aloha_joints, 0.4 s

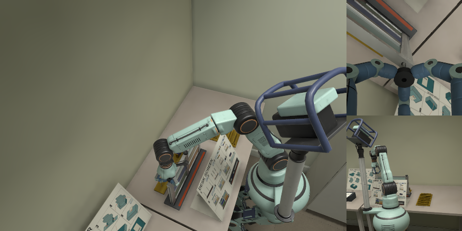R joints -29 19 82 -5 72 -58, 446 245 273, -1 0 -100, 3 100 0, 21, tips 0 -19 131, 16 9 131, -15 9 131. Torso joints 224. Base. Camera 213 721 1266, 24 -65 -72, -96 -27 -8
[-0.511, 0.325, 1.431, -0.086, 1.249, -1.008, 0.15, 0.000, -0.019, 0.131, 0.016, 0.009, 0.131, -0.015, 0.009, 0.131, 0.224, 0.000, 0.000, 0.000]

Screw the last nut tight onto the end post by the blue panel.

[-0.511, 0.326, 1.449, -0.087, 1.232, -1.025, 0.05, 0.000, -0.013, 0.128, 0.005, 0.003, 0.125, -0.006, 0.004, 0.125, 0.224, 0.000, 0.000, 0.000]
